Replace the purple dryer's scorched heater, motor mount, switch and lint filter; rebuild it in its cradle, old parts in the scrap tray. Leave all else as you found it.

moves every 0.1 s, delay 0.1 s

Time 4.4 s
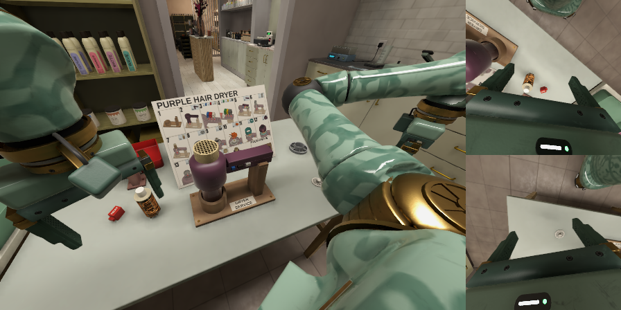C540 R611572329500600500426500433110e544534345 L456558284500600501427501432110e406509232 E457540

hold
R500498499 L500498499
R501494499e500492498 L501493499e503490497
R501489499e500485496 L501488499e505482495
R501484499e499480494 L502482498e507477493
R500479499501500500500e499476493 L501478499e508474492
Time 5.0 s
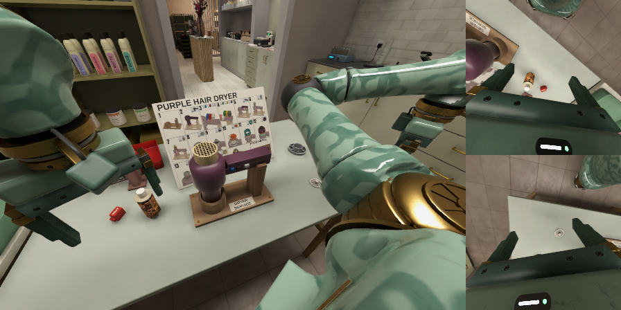C540 R610572330499600500426500433110e542532345 L455558285500600501427500432110e406507232 E457540

R500474499e499473493 L500474499501500501500e509471492
R501476499e500475493 L500476499e507475493
R501478500e499477493 L501478499e507476494
R500478500e499476493 L501478500e507475494
R500477499e499476493 L500477500e507475494
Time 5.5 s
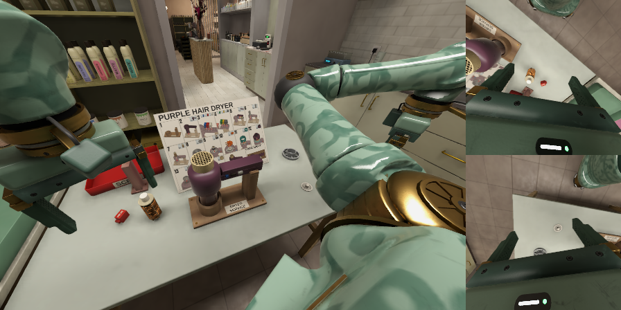C540 R607571334499600501426500433110e538532346 L452557289499600501427500432110e406506232 E457540

R500477499e499477493 L499477499e507476494
R500479500500500501500e500479494 L500479499e506478495
R500480500e500479494 L500480500e506478496
R500479500e499478494 L500479500e506476495
R500477500e498477494 L500477500e507475495
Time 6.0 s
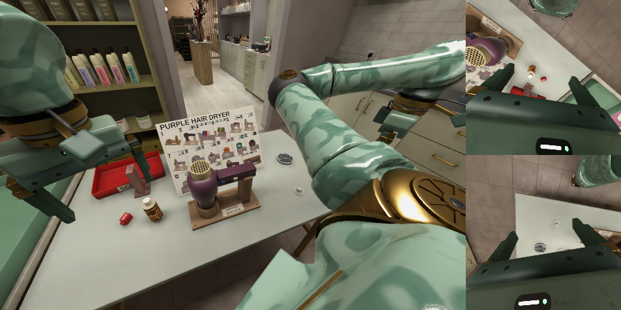C540 R603571338499600501426499433110e534530346 L447557293499600501427500432110e406503233 E457540

R500479499e498479494 L500479500e506478496
R500480499e499479494 L500480500e505479496
R500478500e499478494 L500478500e506477496
R500478500e498478494 L500478499e506477496
R500479500e498480495 L501480499500500499500e505479497
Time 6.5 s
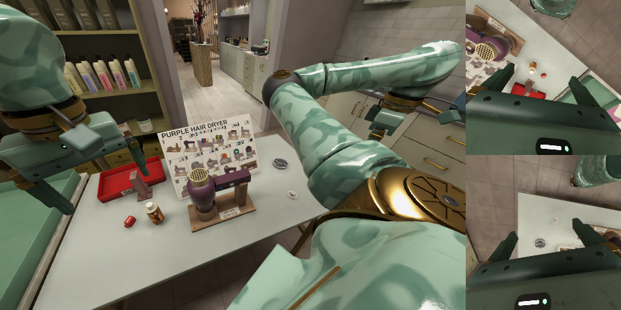C540 R600571341499600501426500433110e531531346 L444557296499600502427500432110e406504234 E457540

R500480500e499480495 L500481500e505480498
R500479500e498479495 L499480501e505479498
R500478500500500499500e498479495 L500479500e505478498
R500480500e498480495 L500480499500500500500e505478498
R500484500e499483496 L500484500e504481499
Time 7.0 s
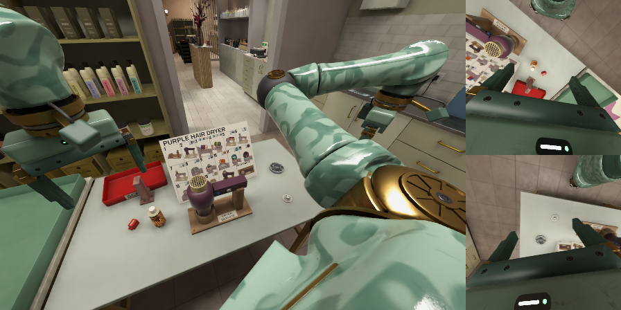C540 R597572344500600501426500433110e527530346 L442558299500600501427501432110e406503236 E457540

R500490500499500500500e500488497 L500490500e502486500
R500495500 L500496500e501493500
hold
hold
L500498500500500500500
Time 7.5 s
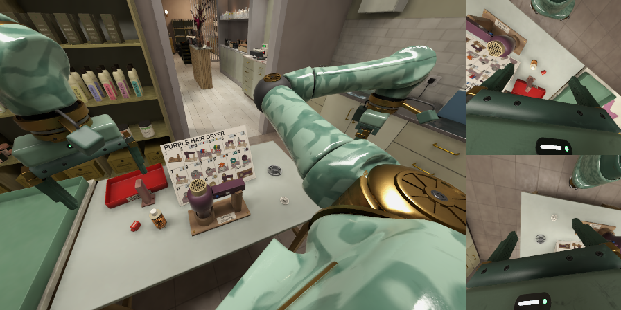C540 R596574345500600500426500433110e526532346 L441560300500600501427501432110e406503236 E457540

R500499499 L500498499
hold
R500499499
R500497498500499499500
R501495496499498498500
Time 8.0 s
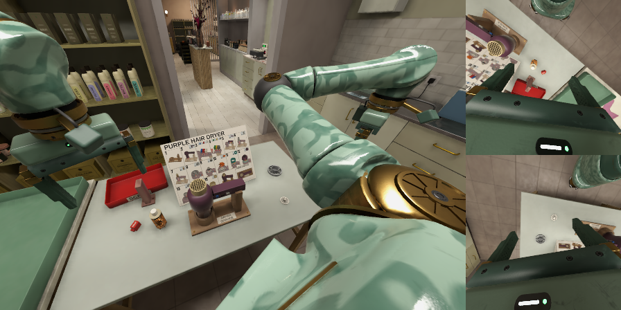C540 R596573345500600500426500432110e526532346 L441560300500600501427501432110e406503236 E457540

R502493494498497498500e498502500
R502491493497496497500e501507501
R503489491496495496500e497506500
R502486489496494495500e498507500
R502483487495493494500e498509500
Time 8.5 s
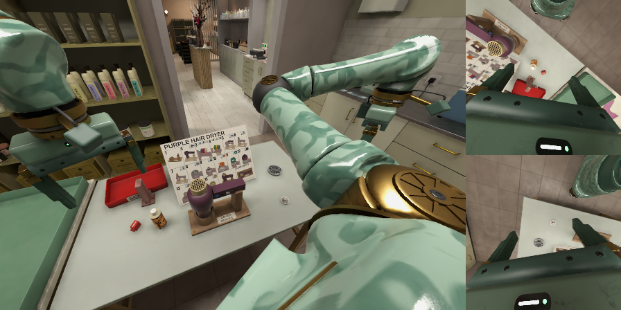C540 R597568341507600495432501426110e525534346 L441560300500600501427501432110e406503236 E457540

R501481485493492493500e497511500
R499479485493491493500e495509499
R498477484492491493500e495510499
R496475483491490492500e496513499
R493473482490490492500e493513498
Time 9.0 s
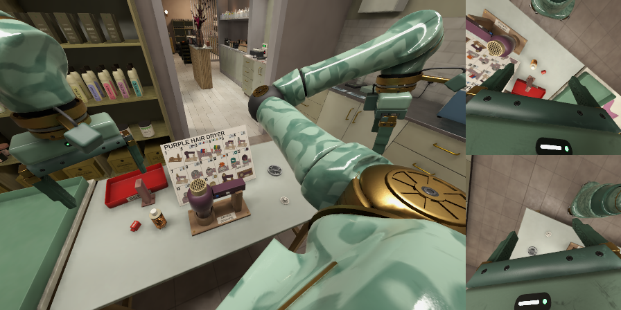C540 R596556333522596484446498416110e522540346 L441560300500600501427501432110e406503236 E457540

R490472482490489492500e494515498
R487472482489488492500e496517498
R483472482488488492500e494519497
R479473482487488492500e493519496
R475474482487488491500e493521495
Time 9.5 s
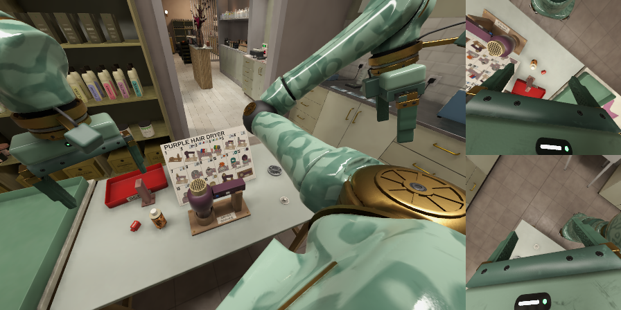C540 R588542323541587472464487408110e519549344 L441560300500600501427500432110e406503236 E457540

R471476483486488492500e493522494
R468479483486488492500e494523493
R466483483486487492500e495525492
R463487483485486492500e495527491
R460491482484486492500e495528489
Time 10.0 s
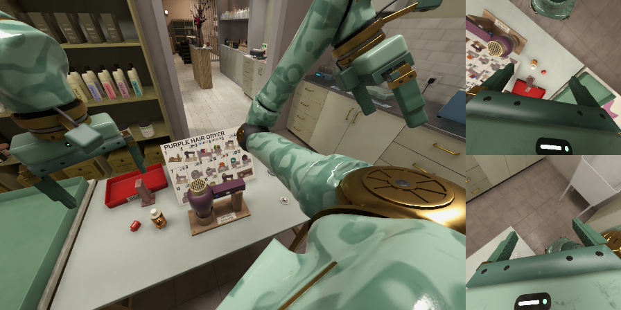C540 R573532316560572465482470406110e516559341 L441560300500600501427500432110e406503236 E457540

R459495480484487491500e499529488
R459498478486491488500e504531488
R461499476491498482500e511531490
R462496474502510471500e524528495
R464492476515522461500e537521502
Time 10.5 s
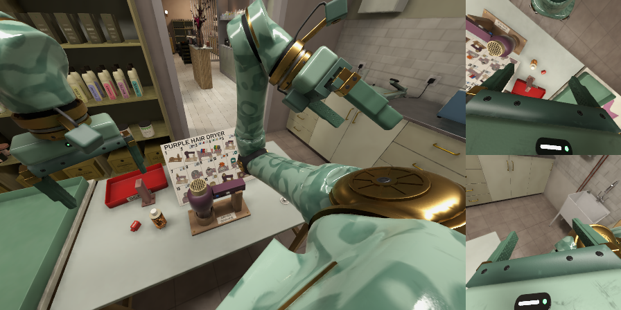C540 R550530303582540460479457412110e520578335 L441560300500600501427501432110e406503236 E457540

R469490481524526457500e543512506
R473490486527525457500e542504508
R474491489528523456500e541500507
R473494492528520454500e540497506
R472496495527517451500e540494506
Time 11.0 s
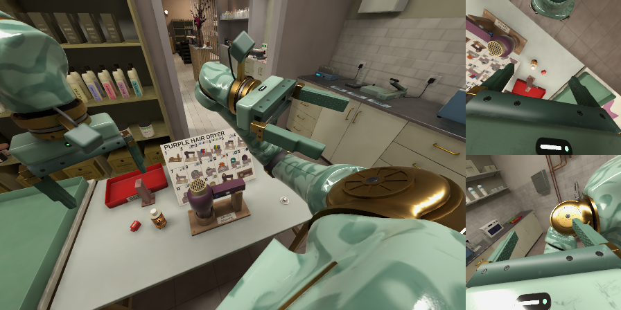C540 R534526296575499434438535429110e541581338 L441560300500600501427501432110e406503236 E457540

R470499498525515450500e539493505
R469503501523513448500e538491503
R468508503521512445500e539489501
R468512505518510444500e539487500
R469517508515508442500e537484499
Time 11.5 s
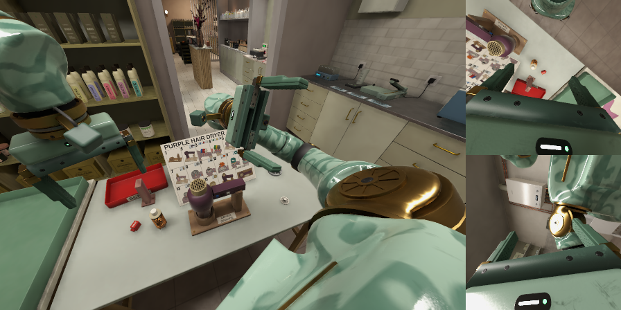C540 R520527297545473415487592464110e557577339 L441560300500600501427501432110e406503236 E457540

R470522512512507441500e536482498
R473527515509507440500e535482496
R476532517505506439500e534480495
R480536520501506439500e532478494
R484540523497507439500e530477493
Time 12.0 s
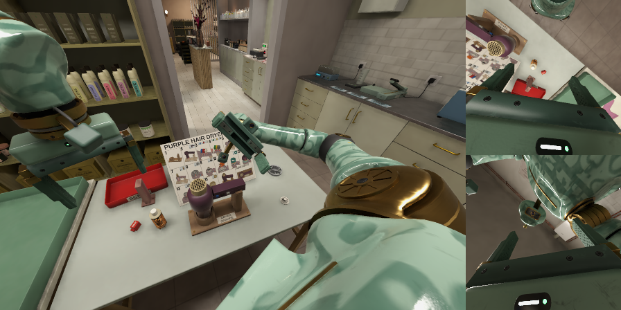C540 R505541304496463407577558474110e576568337 L441560300500600501427501432110e406503236 E457540

R489543526494508440500
R493545529490510441500
R495547533486514442500
R492546538483521448500
R483536540485528465500
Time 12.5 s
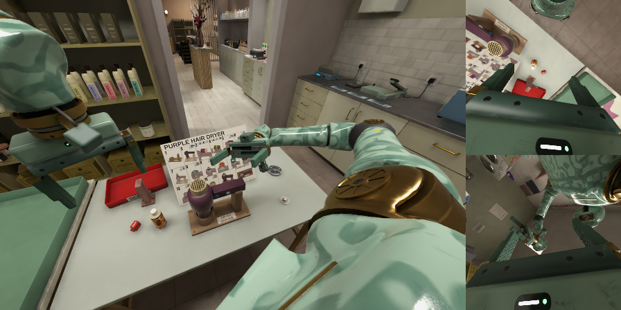C540 R498567322439482423572448455110e592552332 L441560300500600501427501432110e406503236 E457540

R470520538492530485500
R459502532500529501500e497501502
R452490526506527509500e492507505
R450484521510525511500e488511507
R451484516511523510500e485514508
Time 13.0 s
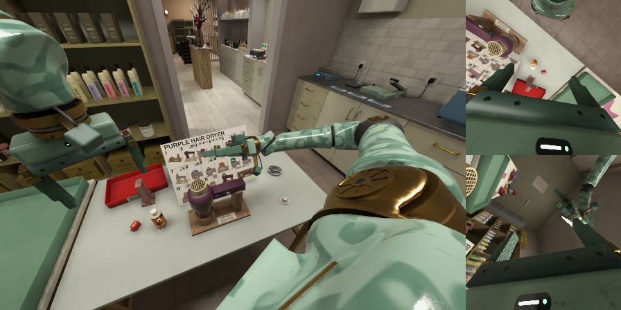C540 R480571338410483459543442431110e592552332 L441560300500600501427501432110e406503236 E457540

R454485510511521507500e482513509
R457490505511518502500e482513508
R460494499510515498500e481512508
R464498493509511495500e481510508
R468502486509507492500e480509508
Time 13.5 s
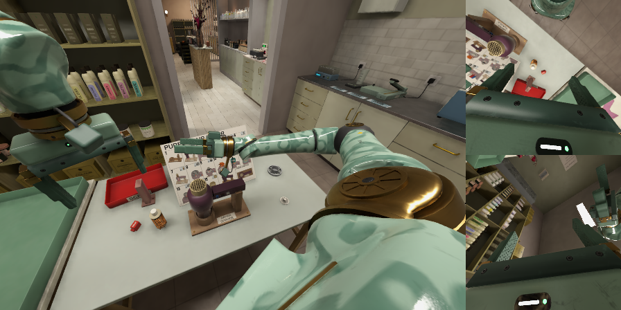C540 R458567342402484487519458411110e583559336 L441560300500600501427500432110e406503236 E457540

R471504480510503490500e481509507
R475506474510499489500e480507507
R479508470510496488500e481505506
R484510467510494488500e481504506
R488510464510491488500e483502506
